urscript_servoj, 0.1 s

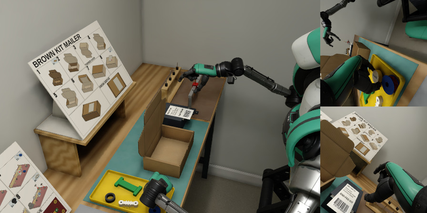R joints 5 41 2 130 32 -50 15, 521 -237 206, 57 13 -81, 79 20 58, 47, tips 15 4 125, 15 89 125, 6 44 74, -10 40 66, -22 39 60. L joints 24 55 -28 96 97 -64 -106, 480 237 23, 48 -15 -87, 29 96 0, 24, tips 16 -19 125, 15 -72 126, 6 -44 75, -10 -40 66, -22 -39 60. Torso joints 304. Base. Camera 205 873 871, 31 -77 -56, -93 -38 1
servoj([0.0788, 0.7087, 0.0350, 2.2609, 0.5602, -0.8671, 0.2582]) # right
rq_move(129) # right
set_thumb([0.015, 0.004, 0.125]) # right
set_index([0.015, 0.089, 0.125]) # right
set_middle([0.006, 0.044, 0.074]) # right
set_ring([-0.010, 0.040, 0.066]) # right
set_little([-0.022, 0.039, 0.060]) # right
servoj([0.4132, 0.9668, -0.4827, 1.6787, 1.6992, -1.1168, -1.8488]) # left
rq_move(192) # left
set_thumb([0.016, -0.019, 0.125]) # left
set_index([0.015, -0.072, 0.126]) # left
set_middle([0.006, -0.044, 0.075]) # left
set_ring([-0.010, -0.040, 0.066]) # left
set_little([-0.022, -0.039, 0.060]) # left
set_torso([0.304])
set_base([0.000, 0.000, 0.0000])

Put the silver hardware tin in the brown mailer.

rq_move(130) # right
set_middle([0.006, 0.044, 0.075]) # right
set_ring([-0.010, 0.041, 0.066]) # right
set_little([-0.021, 0.039, 0.060]) # right
servoj([0.4181, 0.9658, -0.4845, 1.6843, 1.6952, -1.1179, -1.8390]) # left
rq_move(236) # left
set_thumb([0.017, -0.044, 0.118]) # left
set_index([0.018, -0.047, 0.118]) # left
set_middle([0.006, -0.044, 0.072]) # left
set_ring([-0.010, -0.040, 0.063]) # left
set_little([-0.021, -0.039, 0.057]) # left
set_base([0.000, 0.000, -0.0004])
